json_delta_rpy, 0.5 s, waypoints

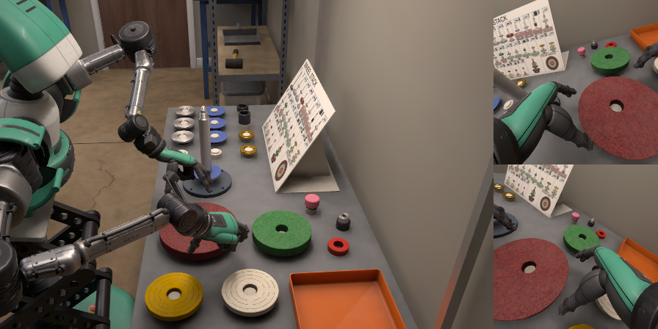R 475 -268 858, -7 34 -94, 98 20 0, 96, tips 15 -12 123, 23 106 124, 6 106 125, -10 39 69, -21 39 64. L 432 -65 862, 8 -33 -94, -98 -21 0, 96, tips 15 12 123, 24 -104 125, 6 -106 125, -10 -41 66, -21 -40 59. Base. Camera 371 -1066 1574, 18 83 -53, 98 -21 0

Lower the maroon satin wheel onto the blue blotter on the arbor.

{"right": {"position": {"x": -2.2, "y": 13.9, "z": -46.6}, "thumb": {"thumb_x": -0.2, "thumb_y": 0.3, "thumb_z": 0.1}, "index": {"index_x": -0.6, "index_y": 0.1, "index_z": -0.1}, "middle": {"middle_x": -0.4, "middle_y": 0.0, "middle_z": 0.0}, "ring": {"ring_x": 0.2, "ring_y": 1.1, "ring_z": -3.0}, "little": {"little_x": -0.2, "little_y": 0.1, "little_z": -3.2}}, "left": {"position": {"x": -0.2, "y": 0.6, "z": -48.8}, "rotation": {"roll": 0.0, "pitch": 0.0, "yaw": -0.1}, "thumb": {"thumb_x": 0.0, "thumb_y": 0.1, "thumb_z": 0.3}, "index": {"index_x": 0.2, "index_y": -2.0, "index_z": -0.2}, "middle": {"middle_x": -0.1, "middle_y": -0.1, "middle_z": -0.1}, "ring": {"ring_x": 0.0, "ring_y": 0.0, "ring_z": 0.2}, "little": {"little_x": 0.3, "little_y": 0.0, "little_z": 0.0}}, "base": {"forward": -0.1, "left": -0.2, "turn_left": 0.0}}
